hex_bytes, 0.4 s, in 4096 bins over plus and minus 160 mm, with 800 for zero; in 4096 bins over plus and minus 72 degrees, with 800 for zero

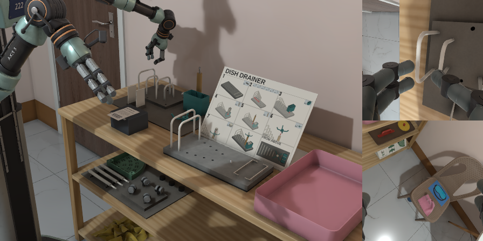R -162 375 902, 58 75 -30, 13 -45 -88, 126, tips 0 -75 146, 12 74 147, -12 74 147. L -125 636 2011, -31 89 34, 65 45 -61, 20, tips 0 19 146, 12 -18 147, -12 -18 146. Base. Camera 1606, 1 43 90, 100 -1 0

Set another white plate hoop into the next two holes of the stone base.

80380180680080080000080080080080080080080080080082E7BF8927E37D9819D7C800800800800800800800800800800800800
